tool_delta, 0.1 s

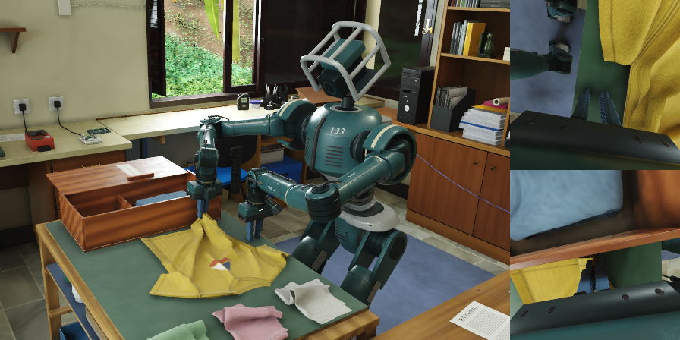R -155 696 1574, -10 99 11, 81 2 58, 4. L 20 740 1506, -5 100 7, -82 0 -57, 19. Base. Camera 764, 1 32 95, 100 -3 0

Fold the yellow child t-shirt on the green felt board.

R500498479501500500496 L501502510499499500499 B500500500
